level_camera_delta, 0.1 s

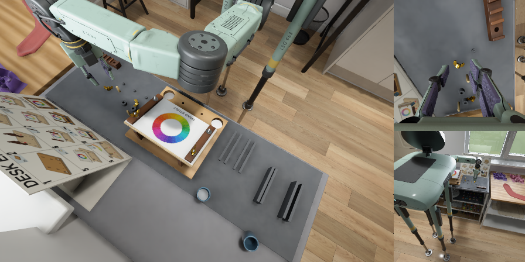R -310 524 414, 0 100 0, 76 0 64, 42. Base. Camera 1375, 4 92 38, 100 -5 0

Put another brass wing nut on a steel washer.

R499497503500540500500
